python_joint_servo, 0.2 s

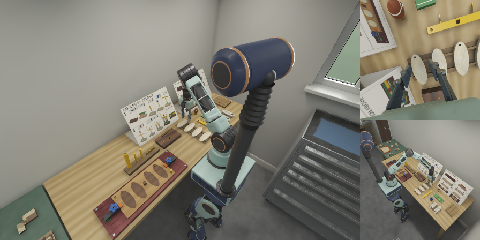R joints 6 48 -33 96 35 46 36, 491 -256 66, 1 1 -100, -100 1 -1, 55. Torso joints 435. Base. Camera -179 559 942, 51 -56 -65, -74 -67 0
arm.servo_j([0.101, 0.844, -0.576, 1.672, 0.608, 0.809, 0.626])
arm.gripper.move(0.055)
torso.move(0.435)
base.move(0.000, 0.000, 0.000)

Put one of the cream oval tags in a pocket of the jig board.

arm.servo_j([0.098, 0.873, -0.564, 1.651, 0.615, 0.800, 0.634])
